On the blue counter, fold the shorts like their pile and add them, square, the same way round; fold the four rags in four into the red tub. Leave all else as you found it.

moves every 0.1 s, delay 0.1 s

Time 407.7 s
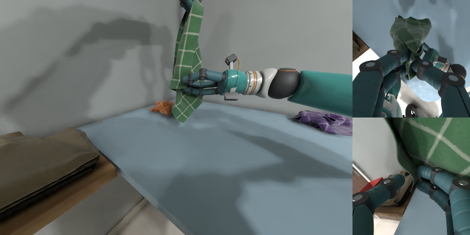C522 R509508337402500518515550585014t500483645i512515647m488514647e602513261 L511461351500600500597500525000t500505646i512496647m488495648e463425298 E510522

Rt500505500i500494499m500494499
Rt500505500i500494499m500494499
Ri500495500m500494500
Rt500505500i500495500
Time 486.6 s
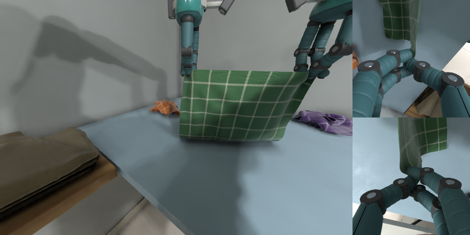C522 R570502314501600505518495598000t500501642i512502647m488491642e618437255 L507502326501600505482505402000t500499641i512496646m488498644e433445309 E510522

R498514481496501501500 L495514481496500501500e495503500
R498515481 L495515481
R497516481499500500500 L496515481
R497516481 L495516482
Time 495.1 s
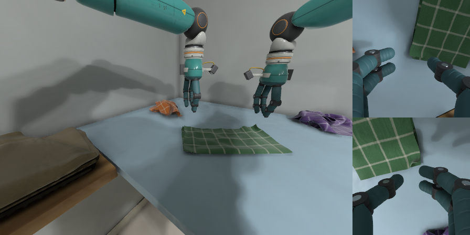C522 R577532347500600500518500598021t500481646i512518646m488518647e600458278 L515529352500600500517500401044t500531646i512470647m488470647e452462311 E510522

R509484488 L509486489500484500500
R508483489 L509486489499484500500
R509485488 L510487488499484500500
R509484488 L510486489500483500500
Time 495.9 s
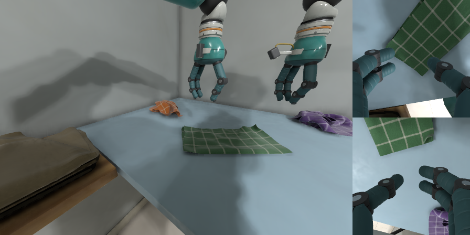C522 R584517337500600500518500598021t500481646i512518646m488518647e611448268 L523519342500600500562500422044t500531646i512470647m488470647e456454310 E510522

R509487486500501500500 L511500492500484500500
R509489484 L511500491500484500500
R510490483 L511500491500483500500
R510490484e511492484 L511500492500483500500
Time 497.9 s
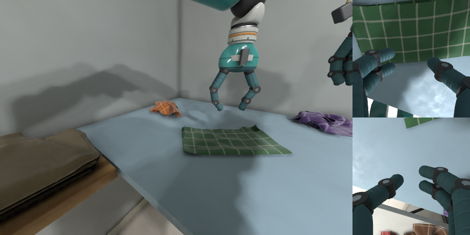C522 R595504314500600500519500598021t500481646i512518646m488518647e623441245 L538526330500600500599500486044t500531646i512470647m488470647e468456304 E510522

L506526501500494500500
L506526501500494500500
L506527501500494500500
L503527501
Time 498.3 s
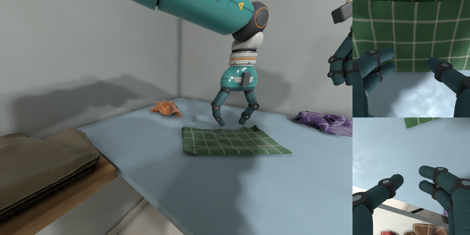C522 R595504314500600500519500598021t500481646i512518646m488518647e623441245 L541537330500600500600500495044t500531646i512470647m488470647e472463303 E510522

L501526500
L500520500
L500514500
L500508500
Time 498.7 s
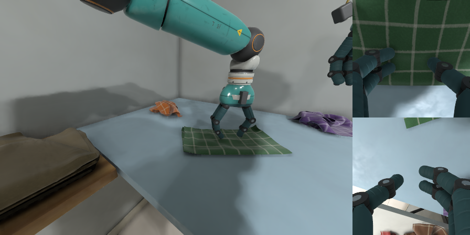C522 R595504314500600500519500598021t500481646i512518646m488518647e623441245 L542547330500600500600500497044t500531646i512470647m488470647e475470302 E510522

hold
hold
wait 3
L500499501
hold
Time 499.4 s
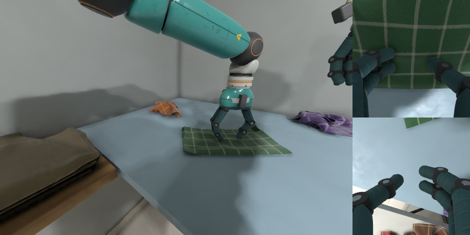C522 R595504314500600500519500598021t500481646i512518646m488518647e623441245 L542549330500600500600500497044t500531646i512470647m488470647e475471302 E510522

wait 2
L500501500
L500503500
L500504500
L500504500
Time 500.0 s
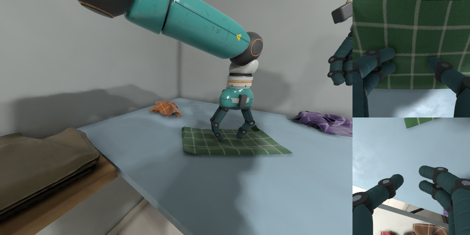C522 R595504314500600500519500598021t500481646i512518646m488518647e623441245 L542549330500600500600500497044t500531646i512470647m488470647e475471302 E510522

L500504500
L500504500
L500504500
L500504500
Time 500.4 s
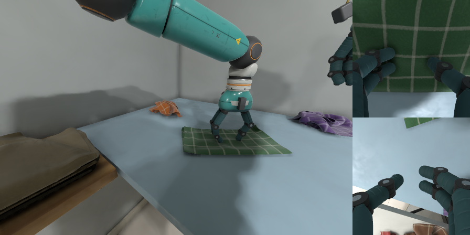C522 R595504314500600500519500598021t500481646i512518646m488518647e623441245 L542551331500600500600500497044t500531646i512470647m488470647e475472302 E510522

L500504500
hold
L500504500
hold
Lm500500501
Li500500501
hold
Lt500495500i500504501m500505501
Li500505500m500505500
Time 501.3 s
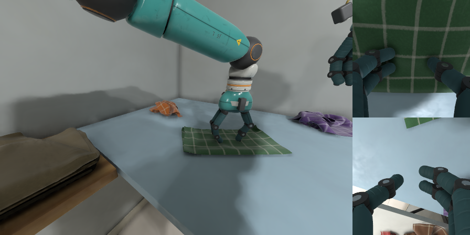C522 R595504314500600500519500598021t500481646i512518646m488518647e623441245 L542551331500600500600500497044t500531646i512470646m488470646e476473302 E510522

Lt500495500i500505500m500505500
Lt500495500i500505500m500505500
L501503499t500495500i500505500m500505500
Lt500495500i500505500
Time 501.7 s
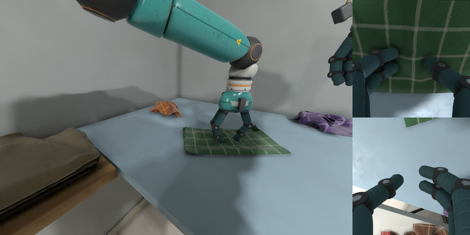C522 R595504314500600500519500598021t500481646i512518646m488518647e623441245 L542551331500600500600500497034t500526646i512474646m488475646e476473302 E510522

L500504500t500495500i500504500m500504500
Lt500495500i500504500m500504500
Lt500495500i500504500m500504500
Lt500495500i500504501m500504501
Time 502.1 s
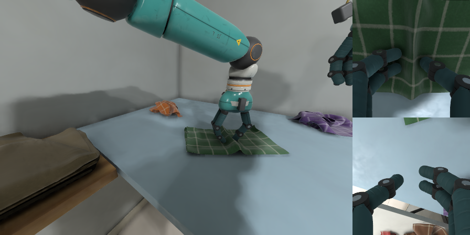C522 R595504314500600500519500598021t500481646i512518646m488518647e623441245 L542551331500600500600500497024t500520645i512479646m488480646e476473302 E510522

Lt500495500i500504501m500504501
Lt500495500i500504500m500504500
Lt500495500i500505500m500505500
Lt500495500i500505500m500505500
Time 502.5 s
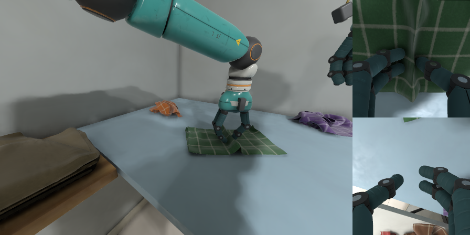C522 R595504314500600500519500598021t500481646i512518646m488518647e623441245 L542551331500600500600500497013t500514645i512484646m488484646e476473302 E510522

Lt500495500
L500504499t500495500i500505500m500505500
Lt500495500i500505500m500505500
Lt500500499i500505500m500505500
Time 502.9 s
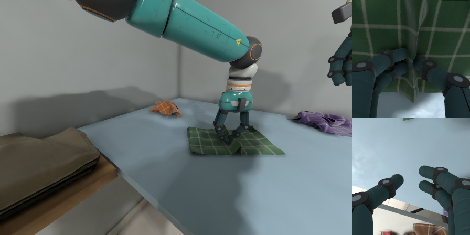C522 R595504314500600500519500598021t500481646i512518646m488518647e623441245 L542551331500600500600500497005t500510646i512488647m488488647e476473302 E510522

Li500506500m500505500
Lt500500499i500506499m500506499
Li500506500m500506500
Lt500499500i500506500m500506500
Lt500493497i500505498m500505498
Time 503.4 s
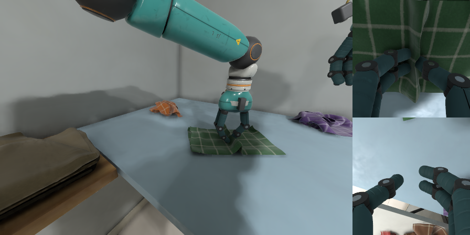C522 R595504314500600500519500598021t500481646i512518646m488518647e623441245 L542551331500600501600500497003t500513646i512492647m488493647e476473302 E510522

L500504499t500481491i500514493m500513493
Lt500471484i500521488m500521488
Lt500469482i500523487m500523487
hold
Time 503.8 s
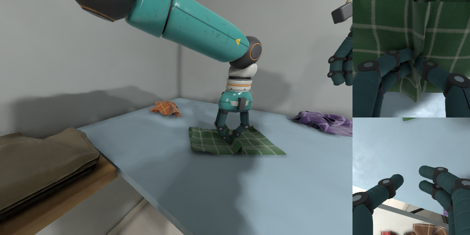C522 R595504314500600500519500598021t500481646i512518646m488518647e623441245 L542551331500600500600500497000t500511645i512495646m488495646e475472302 E510522

L500504499
hold
hold
hold
L500505499
hold
hold
L500504499
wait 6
L500505499
hold
L500504499
hold
hold
L500496500
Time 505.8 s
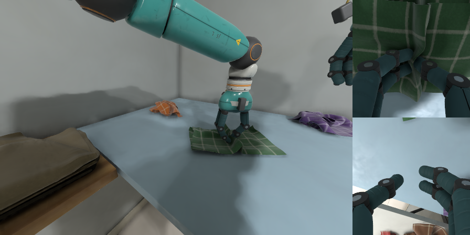C522 R595504314500600500519500598021t500481646i512518646m488518647e623441245 L542551331500600500600500497000t500510645i512495646m488495646e476473302 E510522

L500490499
L500481498
L500473499
L500469500499499501500
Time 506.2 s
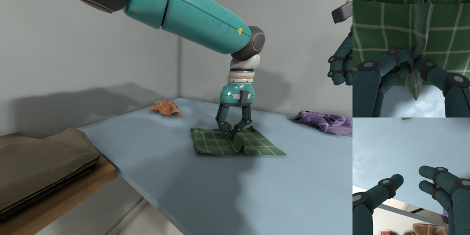C522 R596504317500600500519500598021t500481646i512518646m488518647e624441247 L542544332500600500600500497000t500510645i512495646m488495646e475469304 E510522

L500470499
L499470499
L498470499
L498470498
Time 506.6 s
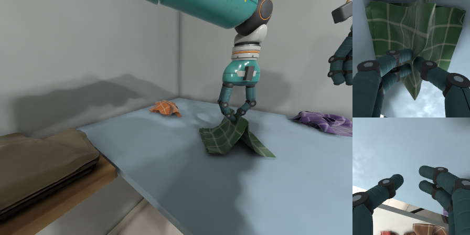C522 R595504314500600500519500598021t500481646i512518646m488518647e623441245 L541531330499600500600501498000t500510645i512495646m488495646e473462303 E510522

L497470498
L497470499
L497471498
L494473498500499500500
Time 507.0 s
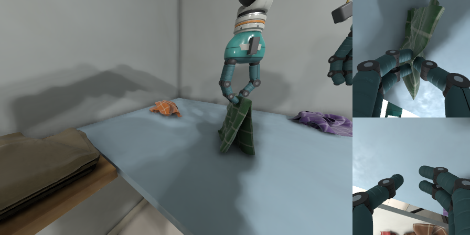C522 R595504314500600500519500598021t500481646i512518646m488518647e623441245 L540518329500600500600500497000t500510645i512495646m488495646e471454303 E510522

L489475497500498500500
L483479494500496500500
L478483492500495500500
L476485492499494500500
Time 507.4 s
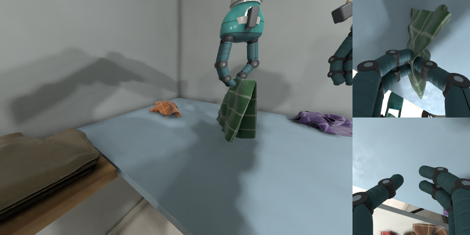C522 R595504314500600500519500598021t500481646i512518646m488518647e623441245 L534507327500600500600500502000t500510645i512495646m488495646e465447304 E510522

L475485493499494500500
L475485492500494500500
L475484492500494501500
L476484492499494501500
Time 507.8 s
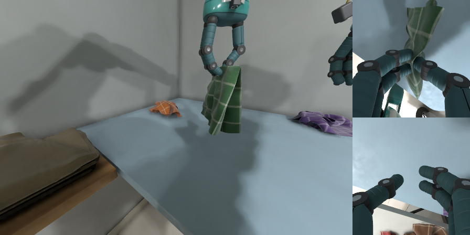C522 R595504314500600500519500598021t500481646i512518646m488518647e623441245 L523500324500600500599500511000t500510645i512495646m488495646e452442305 E510522

L476485492499494500500e476486497
L475485492500494500500
L476485492500494500500
L480489494499495501500
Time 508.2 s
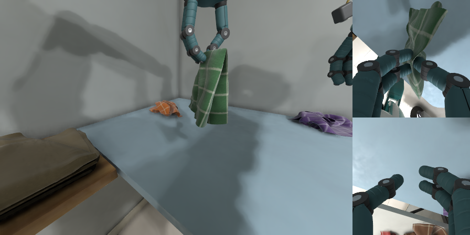C522 R595504314500600500519500598021t500481646i512518646m488518647e623441245 L512494320500600500598500520000t500510645i512495646m488495646e441436304 E510522

L486491496500496501500
L494495498500498500500
hold
hold
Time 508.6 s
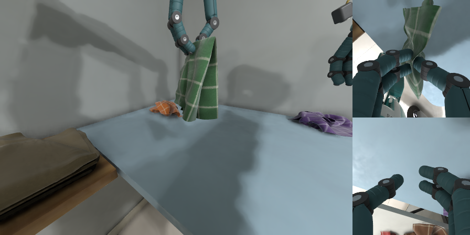C522 R595505314500600500519500598021t500481646i512518646m488518647e623441245 L507490319500600500597500525000t500510645i512495646m488495646e435433303 E510522

L500500500
hold
hold
hold
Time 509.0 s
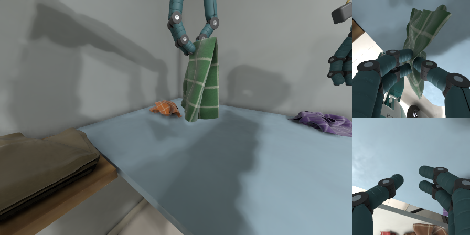C522 R595505314500600500519500598021t500481646i512518646m488518647e623441245 L507490319500600500597500525000t500510645i512495646m488495646e435434303 E510522

hold
hold
hold
hold
